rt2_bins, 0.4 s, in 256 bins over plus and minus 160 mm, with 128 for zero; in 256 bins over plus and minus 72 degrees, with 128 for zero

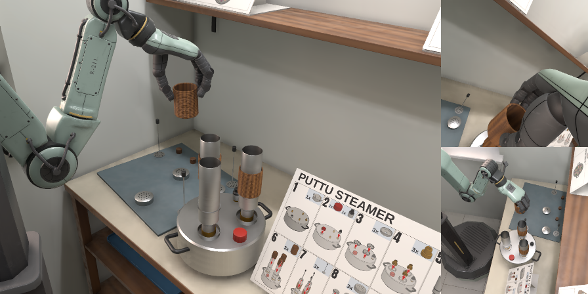R 190 -471 418, 1 -17 -99, -2 -99 16, 51, tips 19 22 148, 28 91 150, 5 93 149, -16 86 146. Base. Camera -641 -213 752, 80 -35 -49, -38 -92 3

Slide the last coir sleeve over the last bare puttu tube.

0 46 124 127 129 128 128 175 128 128 128 128 128 128 128 128 128 128 128 128 128 128 128
